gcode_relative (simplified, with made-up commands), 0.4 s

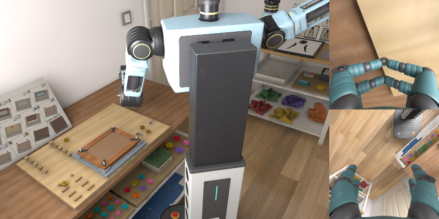R 341 -370 424, 0 0 -100, 0 100 0, 112, tips 19 -66 131, 19 66 131, -19 66 131, -19 -66 131. L 461 300 55, 0 0 -100, -46 89 0, 7, tips 19 11 108, 19 -12 108, -19 -5 108, -19 6 108. Base. Camera -881 272 904, 83 -10 -55, -14 -99 -4

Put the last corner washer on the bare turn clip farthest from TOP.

T2 G91 G1 X-54.6 Y21.5 Z17.1 A-0.1 B0.0 C8.4 S0.0
T2 M100 (ring) 0.0 -1.6 -1.1
